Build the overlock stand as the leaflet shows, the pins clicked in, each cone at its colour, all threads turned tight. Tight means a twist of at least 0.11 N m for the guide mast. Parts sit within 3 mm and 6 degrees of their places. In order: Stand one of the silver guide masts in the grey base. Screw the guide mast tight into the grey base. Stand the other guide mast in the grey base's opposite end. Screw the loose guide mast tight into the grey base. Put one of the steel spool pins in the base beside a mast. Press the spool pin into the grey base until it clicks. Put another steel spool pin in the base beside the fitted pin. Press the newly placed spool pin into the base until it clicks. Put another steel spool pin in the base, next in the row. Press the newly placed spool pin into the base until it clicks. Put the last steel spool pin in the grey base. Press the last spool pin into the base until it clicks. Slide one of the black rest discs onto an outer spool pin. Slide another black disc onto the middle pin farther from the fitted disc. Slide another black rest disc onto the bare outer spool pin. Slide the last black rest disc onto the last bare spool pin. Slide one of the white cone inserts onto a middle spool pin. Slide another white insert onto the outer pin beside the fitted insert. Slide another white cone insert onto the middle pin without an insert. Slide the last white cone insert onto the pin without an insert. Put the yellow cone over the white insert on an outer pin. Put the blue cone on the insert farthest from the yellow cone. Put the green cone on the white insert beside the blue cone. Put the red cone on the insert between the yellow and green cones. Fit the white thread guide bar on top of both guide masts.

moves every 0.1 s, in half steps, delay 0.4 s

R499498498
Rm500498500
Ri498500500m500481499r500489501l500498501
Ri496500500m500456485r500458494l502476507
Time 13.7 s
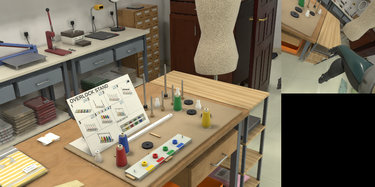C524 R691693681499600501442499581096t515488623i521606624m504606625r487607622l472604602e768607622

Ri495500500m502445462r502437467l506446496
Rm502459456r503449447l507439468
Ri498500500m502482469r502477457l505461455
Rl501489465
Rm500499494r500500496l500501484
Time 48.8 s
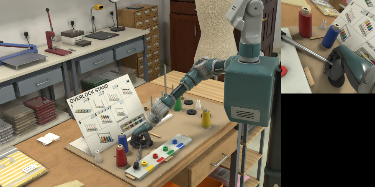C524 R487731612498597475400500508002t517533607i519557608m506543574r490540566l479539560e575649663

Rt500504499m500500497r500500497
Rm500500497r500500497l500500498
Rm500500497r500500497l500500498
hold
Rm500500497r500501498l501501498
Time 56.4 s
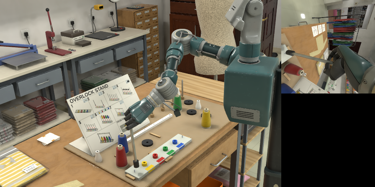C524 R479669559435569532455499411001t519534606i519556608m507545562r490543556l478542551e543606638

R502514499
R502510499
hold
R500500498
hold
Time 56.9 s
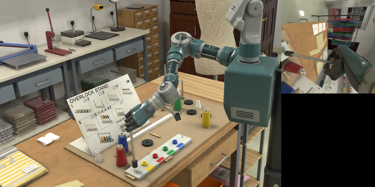C524 R479672560432565534455500411001t518534606i519556608m507545562r490543556l478542551e543610639

hold
R499500494
R498500491
R496500491
R494502490
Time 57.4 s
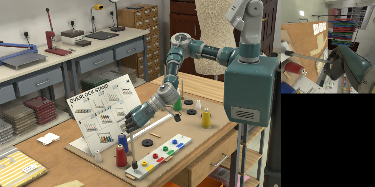C524 R479673560432565534455500411001t518534606i519556608m507545562r490543556l478542551e543611639

R494502490
R496502491
hold
hold
hold
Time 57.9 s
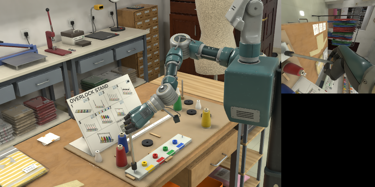C524 R477674559432565534455500411001t518534606i519556608m507545562r490543556l478542551e542611638

R502498499
R504498501
R506500501
R504504499
hold
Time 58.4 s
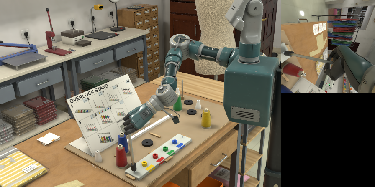C524 R477674558432565534455500411001t518534606i519556608m507545562r490543556l478542551e541612637

R500504498
hold
R502504499
hold
R503502497
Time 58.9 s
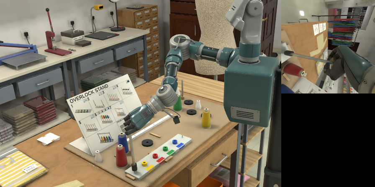C524 R477674558432565534455500411001t518534606i519556608m507545562r490543556l478542551e542612637

R501502496
R501504496
R502504499e500498500
Re501498502
R504502499
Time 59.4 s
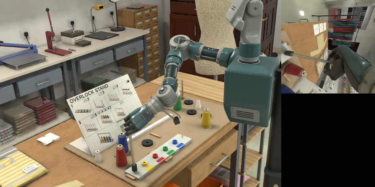C524 R478675558432565534455500411001t518534606i519556608m507545562r490543556l478542551e542613637

R506504501
R507504504
R500500498500500500500
R496500493
hold
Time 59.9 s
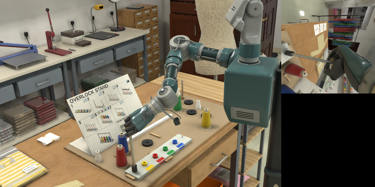C524 R478676559432565534455500411001t518534606i519556608m507545562r490543556l478542551e542613637

hold
hold
hold
R501500496
hold
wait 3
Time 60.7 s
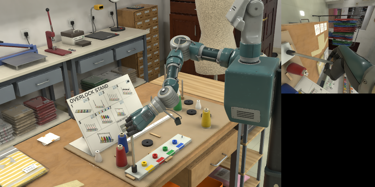C524 R479677559432565534455500411001t518534607i519555608m507545562r490543556l478542551e542614638

R501500496
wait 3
Rt500506497i501495497
R497498495t500501499i500499499
Rt500499500i500501500
R497498493500500502500t500498500i500501500
Rt500498500i500502500
Rt500498500i500503500
Rt499494501i499509500m500499503r500499502l500499501
Rt498489499i498512500m500499506r500497503l501498505
Rt498489499m500499504r500498506l500499503
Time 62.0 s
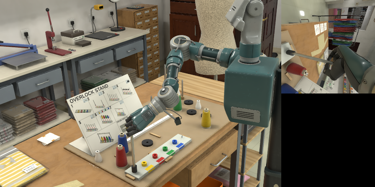C524 R479677559432565534455500411004t518532607i519556608m507545562r490543556l478542551e542614638

Rt499496499m500499509r500499504l501498504
R498500500t500503500m499500507l501498503
Rm499501508r500500502
R502498499m499501507r500500502l500500502
R514486493m500500506r500500502
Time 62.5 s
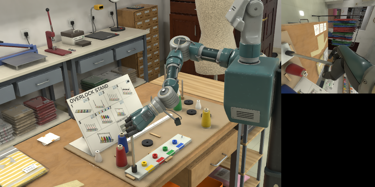C524 R479676559432565534455499411020t517521607i517568608m507544566r490540559l478540554e542614638

R528472486500502498500r500500502l500500501
R538458480497508493500m500500499r500500502l501500502
R534452479495514486500r500500502
R515450487492520484500
R497454495490520483500m500500498e503460488
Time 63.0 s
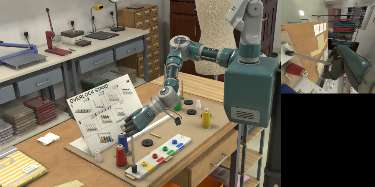C524 R479675558432565534454499411018t517524607i517570608m506544577r490540564l478539558e542613638

R487462503491516486500
R488470505494510490500
R493484503
R500494500500502500500
hold
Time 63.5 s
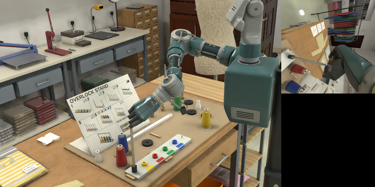C524 R485664556444574538443500418018t517524607i517570608m506544576r490540566l479539560e542604635

R501500496
hold
Rt501497505i499505507
Rt501486515i498517516
Rt500474517i498529515
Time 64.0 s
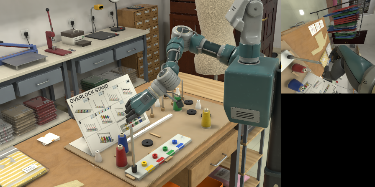C524 R484660557449577539439500421018t517524607i517570608m506544575r490540566l479539560e543601635

Rt500470511i500528507
Rt499479502i501517499
Rt498488499i501506499
hold
Ri500501500
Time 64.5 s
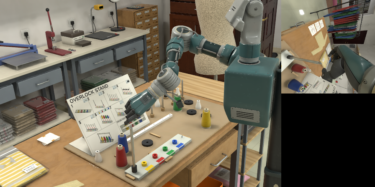C524 R483660557449577539439500420041t518510621i514588624m506544575r490540566l479539560e542601634

hold
hold
hold
hold
hold
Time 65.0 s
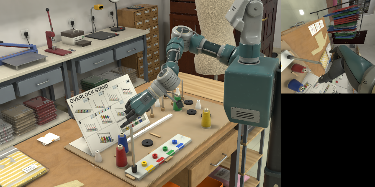C524 R483660557449577539439500420072t516488623i515606624m506544575r490540566l479539560e542601634

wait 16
R500494498499504498500
R500488498496510493500
R499486498491520488500
R497488497485526486500
R496492499483530486500
R498492500483530484500
R498494501481530485500
R498496501480530487500t500509502i500497501
R497502505480530487500t500514502i500492502e498510501
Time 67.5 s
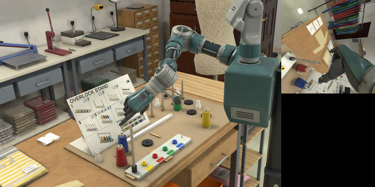C524 R483658557460583539430500429072t515488623i515606624m506544575r490540566l479539560e542601633

R497502503480530489500t500517501i500489501
R497504503480530491500t500512500i500488501
R497504503477530493500t500511500i500489500
R497504503477530493500t499512500i499488500
R499504504477530493500t499515500i499489500
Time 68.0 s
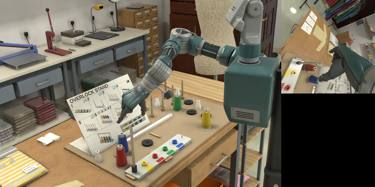C524 R483657557482593531413500451063t516495624i515602625m506544575r490540566l479539560e541603632

R499506504479528495500t500512500i500489500
R499504504478528497500t500509500i500488500
R499504504482524498500t500503500i500488500e504510509
R500504502488516499500t500502500i500494500
R500502500494508501500t500499500
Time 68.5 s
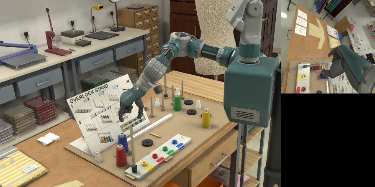C524 R482659558495599516403499474035t515514625i515584626m506544575r490540566l479539560e540608634

R502500499t501505499i501494499m500500499r500500499l500501499
Rt500502500i500497500r499500500
Rt500504499i500495499r499500500
Rt500501500i500499500m500500501r500500501l500500501
R500508498i500499500m500500501
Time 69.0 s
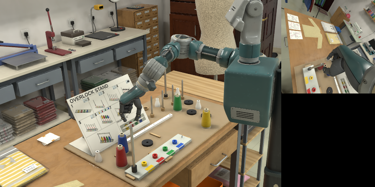C524 R482660559499600500400499495018t515524625i515570626m506544575r490540566l479539560e541611637

R500516498t500504499i500495499m500500499r500500499l500500499
R500528498t500501500i500499500m501500500r500499500l501500500
R501536496t500501500i500499500m501500500r500499500l501500500
R501540496t500505499i500495499m500500499r500500499l500500499
R501538496t500499500i500501500m499500501r500501500l499500500
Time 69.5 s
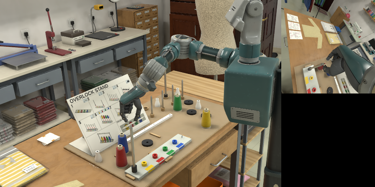C524 R482661559499600500400499495012t515527624i516566625m506544574r490540566l479539560e541611637

R502530499t500503499i500496499m499500500r500501499l500500499
R502520499t500498501i500502501m500500501r500500501l500500501
R502512499t500501500i500498500l501500500
Rt501506499i501494498m500500498r500500498l500500499
Rt500500501i500501501m500500501r500500501l501500500
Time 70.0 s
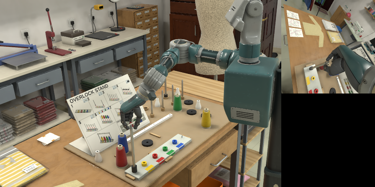C524 R482670559499600500400499495007t515531623i516562625m506544574r490540565l478539559e541617637

Ri499503501m500500501r500500501l500500501
Rt499498501i499504501m500500501r500500501
Rt500504500
Rt500506500
hold
Rt500504500
